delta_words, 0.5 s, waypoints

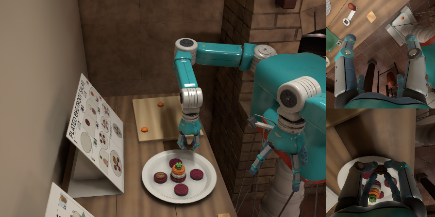R 101 770 937, 1 100 0, 59 0 -81, 25, tips 0 -18 123, 20 0 123, 0 20 123, -20 0 123. L 298 558 595, 0 100 0, -24 0 97, 126, tips 0 73 123, 73 0 123, 0 -73 123, -73 0 123. Base. Camera 835, 0 54 84, 100 0 0

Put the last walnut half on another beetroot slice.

R right 20 down 4 near 94 ccw 14 close 15t500503499i495500498m500495498r504500498 L right 0 B500500500
